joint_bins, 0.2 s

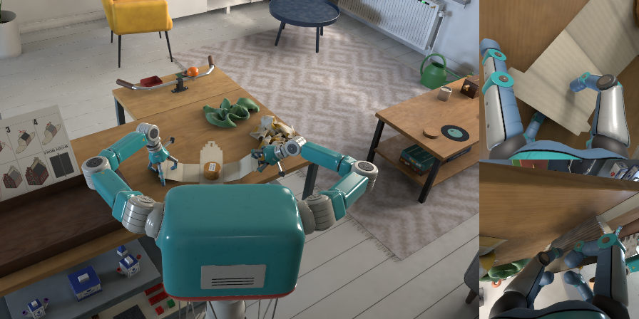R joints 64 62 -60 103 94 -40 -38, 542 -141 70, 33 68 -65, -4 70 71, 6, tips 0 0 123, 19 0 91, 0 19 91, -20 0 91. L joints 68 51 -58 78 -86 80 -55, 554 231 8, -1 -30 -95, -3 -95 30, 44, tips 0 29 111, 95 0 110, 0 -29 111, -95 0 110. Torso joints 341. Base. Camera -973 120 1348, 76 -10 -64, -8 -100 6

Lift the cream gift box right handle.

124 129 131 127 134 130 120 11 128 128 128 128 128 128 128 128 128 128 128 128 131 124 127 129 127 128 134 90 128 128 128 128 128 128 128 128 128 128 128 128 128 128 128 128
